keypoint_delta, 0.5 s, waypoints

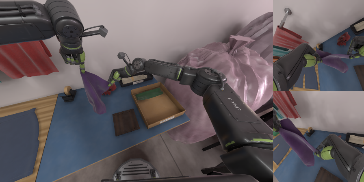R -165 367 410, -61 64 -47, -52 12 84, 0, tips 15 39 125, 16 54 126, 6 45 63, -10 43 56, -22 42 51. L -252 240 362, -11 99 -11, 60 -2 -80, 0, tips 17 -45 125, 16 -55 126, 6 -45 63, -10 -43 56, -22 -42 50. Base. Head -3 46. Camera 1424, 0 72 69, 100 0 0

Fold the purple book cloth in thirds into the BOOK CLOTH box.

R494443500557551523553549520t502522491i504479491m500500500r500500500l500500500 L456517476542501528546502531t500479492i504521491m500500500r500500500l501501500 B500500500 E500500
